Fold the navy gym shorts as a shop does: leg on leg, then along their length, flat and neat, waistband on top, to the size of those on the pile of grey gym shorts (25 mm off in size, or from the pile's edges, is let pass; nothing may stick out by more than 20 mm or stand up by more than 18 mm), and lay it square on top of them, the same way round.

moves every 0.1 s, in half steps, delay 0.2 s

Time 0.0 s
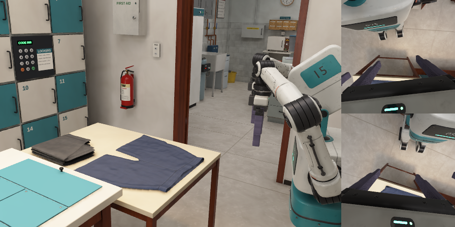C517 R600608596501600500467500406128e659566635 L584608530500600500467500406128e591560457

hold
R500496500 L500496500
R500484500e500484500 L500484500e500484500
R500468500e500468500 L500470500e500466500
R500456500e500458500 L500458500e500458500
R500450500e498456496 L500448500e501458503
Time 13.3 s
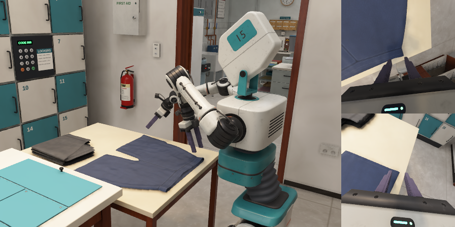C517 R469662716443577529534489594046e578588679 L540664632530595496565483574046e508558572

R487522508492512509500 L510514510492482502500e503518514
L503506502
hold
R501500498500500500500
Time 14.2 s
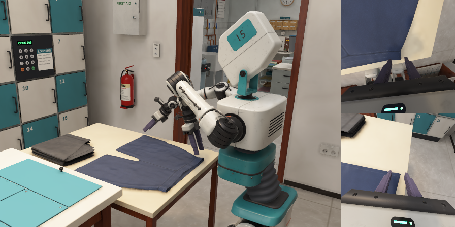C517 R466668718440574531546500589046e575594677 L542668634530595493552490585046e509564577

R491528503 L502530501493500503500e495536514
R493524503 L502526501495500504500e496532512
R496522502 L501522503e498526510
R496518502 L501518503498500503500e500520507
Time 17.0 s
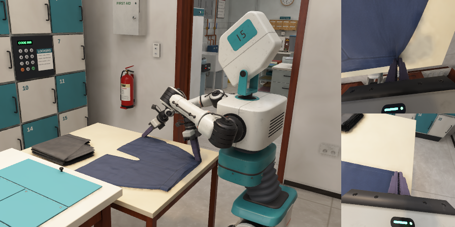C517 R461679717440574531546500589004e568604672 L541679633524596485552500585006e502582580

R499508494498500499490
hold
hold
hold
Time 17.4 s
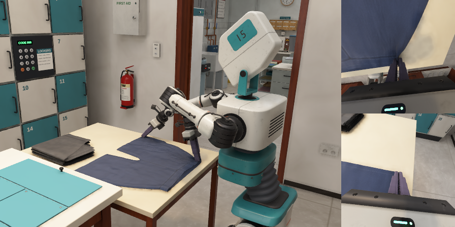C517 R461679716440574531546500589003e568604672 L541679632525596485552500585006e502581579

hold
R497498493 L497502493501500498500
R495488489500500500500 L497496491504500498500
R492478487 L497490491505500496500
R494470488501500503500 L497484491505500496490
R491468484501498503500 L495482489507500497500
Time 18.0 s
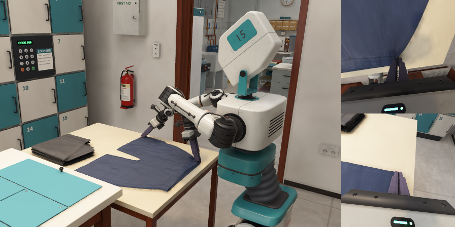C517 R460678714440574531546500589003e568602672 L540679631525596486552498585006e500580578

R493468483 L494482488507500497500
R489468480502500501500 L494480488507500497500
R488466479502500504500e503482502 L494480488508500496500
R487462476e503482502 L493478485508500496500
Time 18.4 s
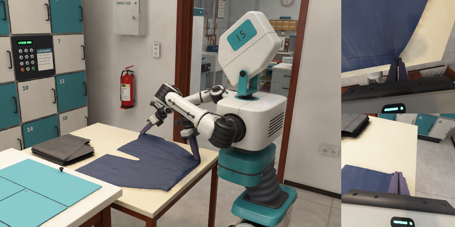C517 R458671711439573531546500589003e568597672 L539675629527596491552493585004e496577573

R484458477501500503500 L491476484508500496500
R482458473501500503500 L491474484509500497500
R483460469502500504500 L490476483509500497500
R483456469 L490474483511500498500
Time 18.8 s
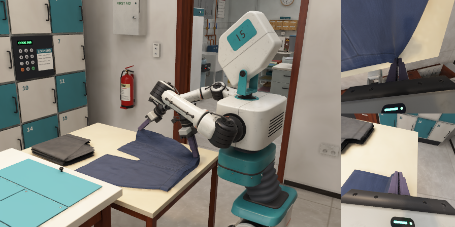C517 R456663707438571532546500589003e568592672 L537670626530595497551486585004e492573566

R480454466 L489474480511500498500
R478454465501500503500 L488472479511498498500
R479454464502500504500 L486474478511498498500
R479456464502500504500 L487474476510500500500
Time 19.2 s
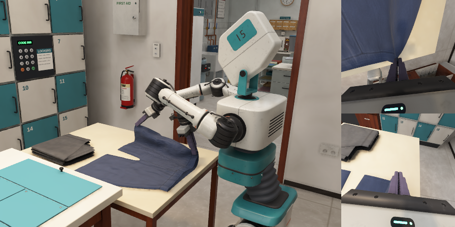C517 R452653699437570533546500589003e567587669 L535665622531595505551479583004e487568557

R477456462502500504500 L487474476510500500500
R477456462502500504500 L487474476511498498500
R477456460 L486474478511498498500
R477456462502500504500 L485476475511498498500
